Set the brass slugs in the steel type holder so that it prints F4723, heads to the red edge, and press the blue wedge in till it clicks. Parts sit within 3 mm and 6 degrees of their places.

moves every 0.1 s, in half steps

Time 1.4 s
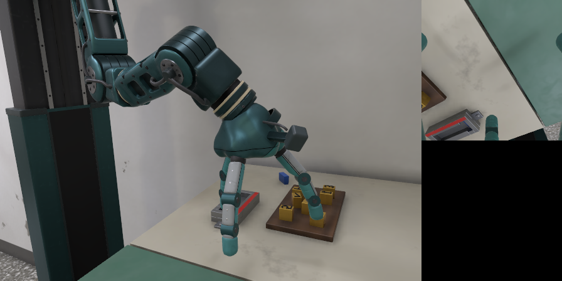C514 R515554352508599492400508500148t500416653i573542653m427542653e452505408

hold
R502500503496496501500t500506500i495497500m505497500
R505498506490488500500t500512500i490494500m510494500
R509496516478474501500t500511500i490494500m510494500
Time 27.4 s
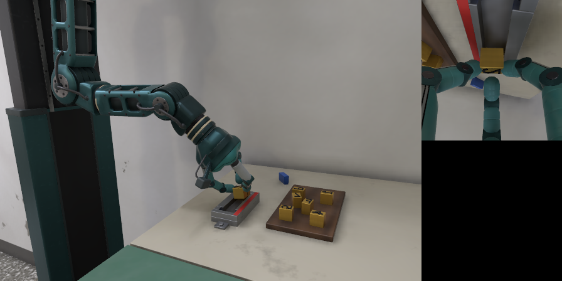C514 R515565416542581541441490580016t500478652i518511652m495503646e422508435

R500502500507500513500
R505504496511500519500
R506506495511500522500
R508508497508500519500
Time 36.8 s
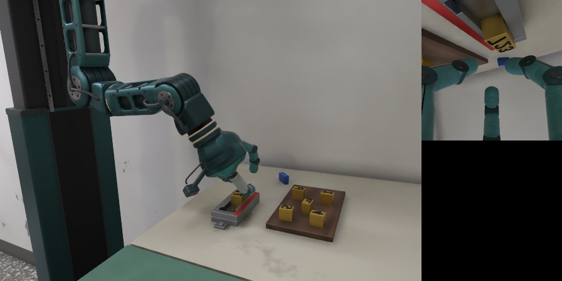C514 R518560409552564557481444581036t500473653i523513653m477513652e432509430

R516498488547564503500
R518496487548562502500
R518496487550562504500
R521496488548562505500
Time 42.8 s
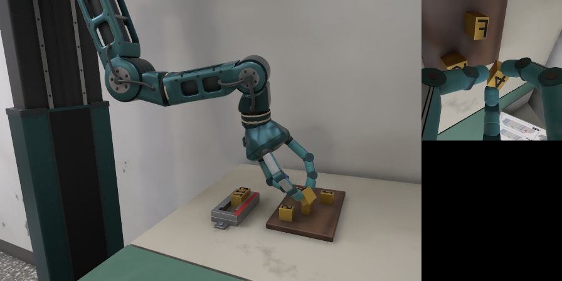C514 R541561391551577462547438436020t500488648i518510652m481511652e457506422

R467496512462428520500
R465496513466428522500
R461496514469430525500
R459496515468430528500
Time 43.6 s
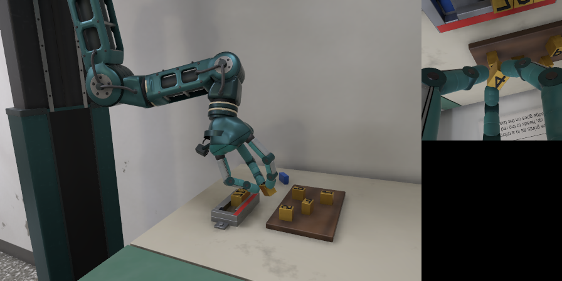C514 R522560398548587485581463545020t500488648i518510652m481511652e444509427

R451502521480432541500
R452506522480434541500
R460512519484446536500
R469518515489460530500
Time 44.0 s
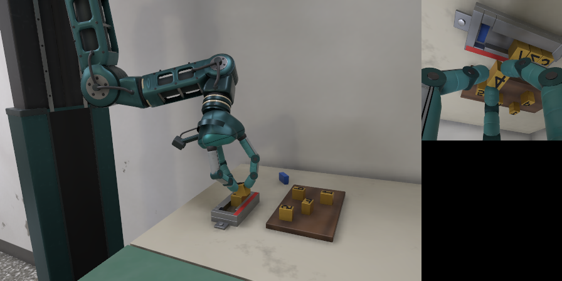C514 R511561403526596490557493582020t500488648i518510652m481511652e441509428

R481518508496476518500
R492514503497490507500
hold
R500500500500500500500
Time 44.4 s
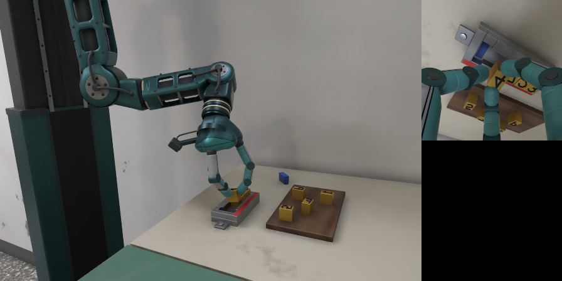C514 R509564404519598490547500588020t500488648i518510652m481511652e440509428

hold
R500500500
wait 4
R501500502
R501504504
R502508506
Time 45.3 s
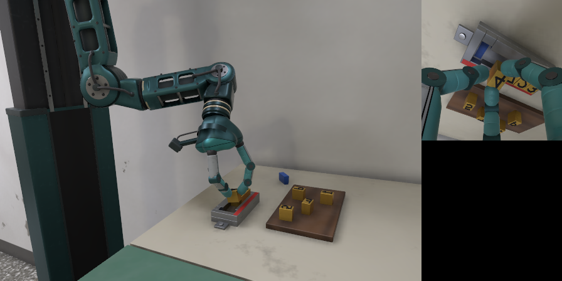C514 R509565404519598490548500588020t500488648i518510652m481511652e441509428

R501510504
R502508503
R500504503501500502500
R497502502504500505500
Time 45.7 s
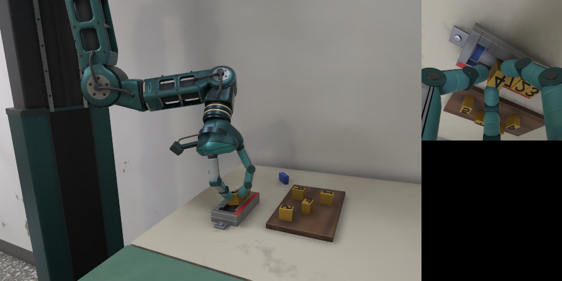C514 R509567405518598490548500588020t500488648i518510652m481511652e441509428

R500502500508500514500
R505504496510500520500
R508506497511500522500
R508508497510500517500
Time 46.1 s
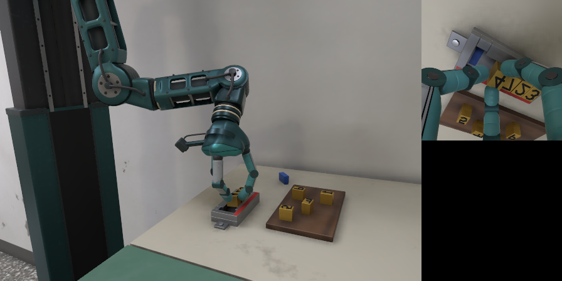C514 R509568405505600497548500588020t500488648i518510652m481511652e449508427

R507508500508500511500
R505506504
R502504503t500498501i490494495m511494495
Rt500492503i497498498m504498498
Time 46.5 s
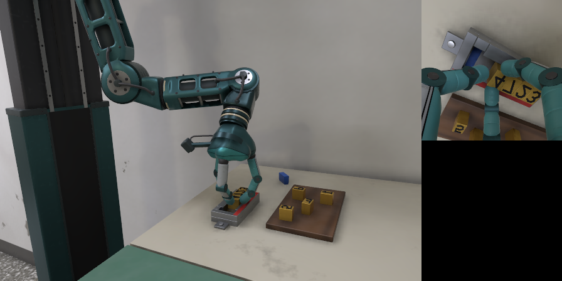C514 R510570405500600500548500588021t500487648i518510652m481511652e453507427

Rt500487504i504502500m497502500
Rt500488503i505503500m496502500
Ri505503501m496502501
hold
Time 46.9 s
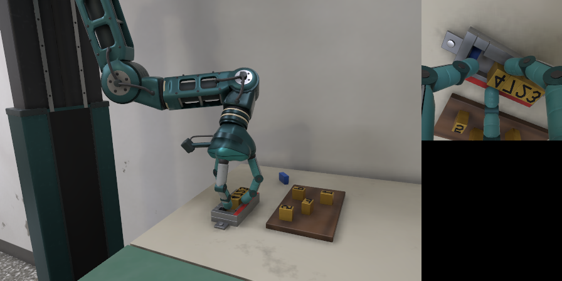C514 R510570405500600500548500588036t500474652i523513652m478513652e453507427

Ri501500500m499501500
R499494498
R502484499500498500500
R512474496498486501500
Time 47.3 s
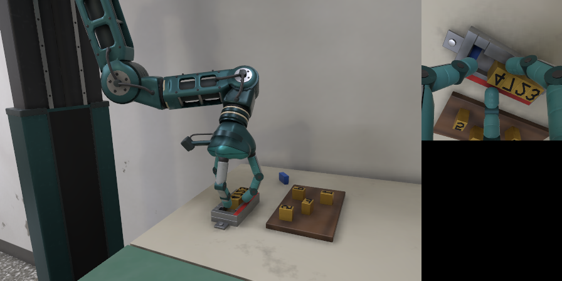C514 R510568405500600500547500588038t500473652i524514652m476514652e453507427

R526468496500472500500
R546472492500452500500
R565480488500432500500
R577488487500422500500
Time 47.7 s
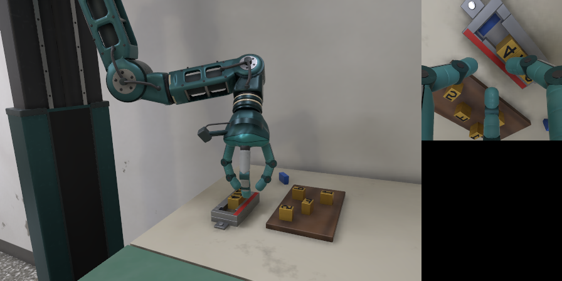C514 R520562403500600500513500599038t500473652i524514652m476514652e457506427

R580492484499418498500
R583496485499414498500
R583498485500414497500
R577500484500420497500
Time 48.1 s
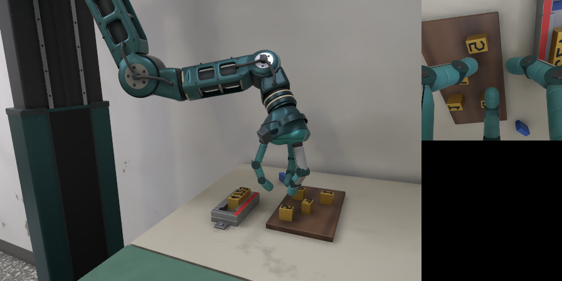C514 R538561400499600500451499587038t500473652i524514652m476514652e465504424

R571502486500426497500
R556502489500442497500
R534500493500462497500
R518500497500480497500
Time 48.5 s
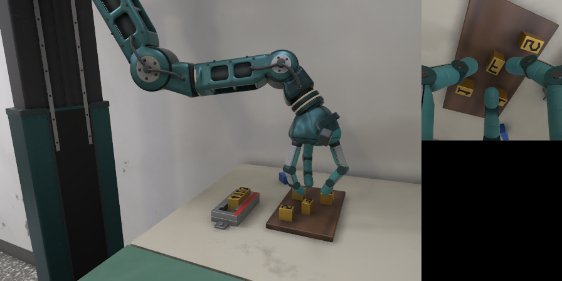C514 R551561398500600500418500558038t500473652i524514652m476514652e472500421

hold
hold
R498516501
R497530500
